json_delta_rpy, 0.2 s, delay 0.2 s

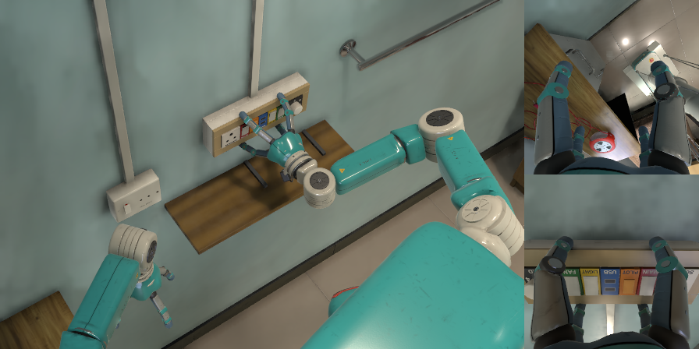R 578 -275 200, 98 -21 3, 13 70 70, 126, tips 0 -71 122, 71 0 123, 0 70 123, -70 0 124. L 476 175 109, 0 0 -100, 0 -100 0, 126, tips 0 73 123, 73 0 123, 0 -73 123, -73 0 123. Base. Camera -76 517 1431, 37 -45 -81, -73 -68 5

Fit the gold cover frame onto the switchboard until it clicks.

{"right": {"position": {"x": -4.9, "y": 0.3, "z": -0.4}, "thumb": {"thumb_x": 0.0, "thumb_y": -15.7, "thumb_z": -11.8}, "index": {"index_x": 17.8, "index_y": 0.0, "index_z": -12.3}, "middle": {"middle_x": 0.0, "middle_y": 16.2, "middle_z": -10.8}, "ring": {"ring_x": -17.2, "ring_y": 0.0, "ring_z": -10.8}}}
